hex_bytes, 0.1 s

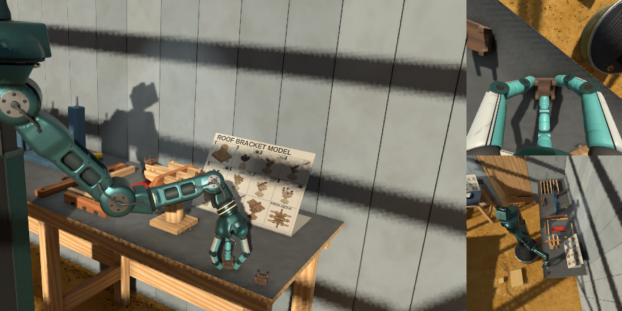R 30 678 1168, 0 100 0, -90 0 44, 34, tips 0 -25 153, 25 14 153, -20 12 152. Base. Camera 696, 2 29 96, 100 -7 0

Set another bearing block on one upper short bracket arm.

8008007E7800800800DE8800800800800800800800800800800800800
